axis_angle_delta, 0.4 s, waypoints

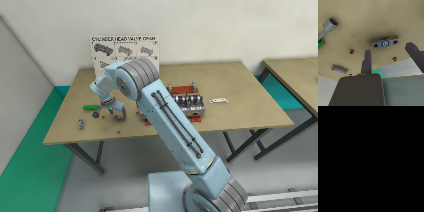R 511 403 51, 0 0 -100, -34 -94 0, 71. Base. Camera 17 178 672, 64 -5 -76, -8 -100 0

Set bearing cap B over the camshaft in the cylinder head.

position: 0.0 -0.1 -3.0
base: 0.0 0.0 0.0
